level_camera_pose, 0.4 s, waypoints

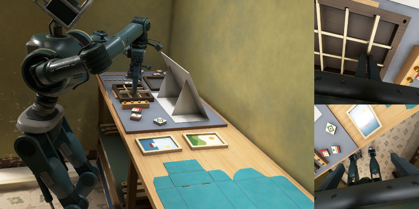R -48 414 1291, 0 100 0, -5 0 -100, 110. L -77 659 1781, 0 100 0, 30 0 -95, 5. Base. Camera 1590, 3 38 92, 100 -8 0
R488604573500600500495500400110 L481665695500600500530500405005 B500500500

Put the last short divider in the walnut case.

L481665696500600500531500405000
